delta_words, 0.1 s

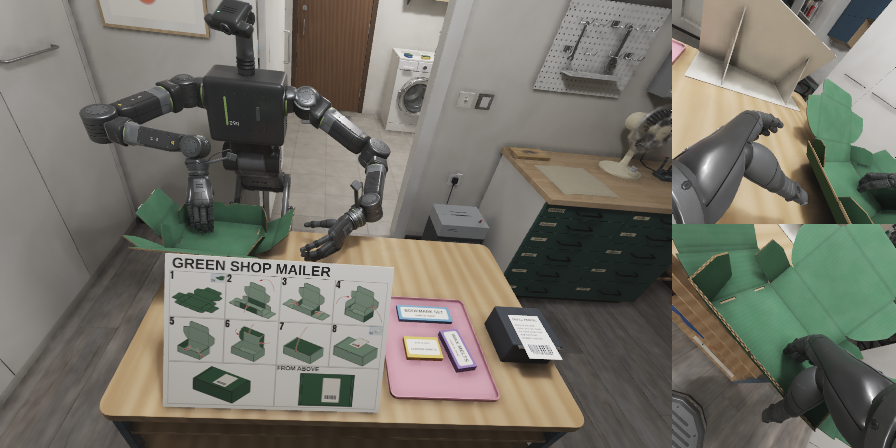R -340 678 870, -5 99 15, 27 16 -95, 92, tips 15 -6 124, 21 100 125, 4 100 125, -12 101 121, -28 100 105. L -21 628 745, -94 34 1, 1 -1 100, 96, tips 15 12 123, 21 -106 124, 4 -106 126, -13 -107 122, -28 -101 104. Base. Camera 1564, 6 61 79, 99 -10 0

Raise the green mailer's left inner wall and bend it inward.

R left 2 down 13 away 2 tipaway 3 tipleft 1 open 4t500499500i500500500m499516498r500500500l500501500 L left 12 down 5 near 30 tipaway 4 cw 3t500500500i500500500m500500500r500501500l499497498 B500500500
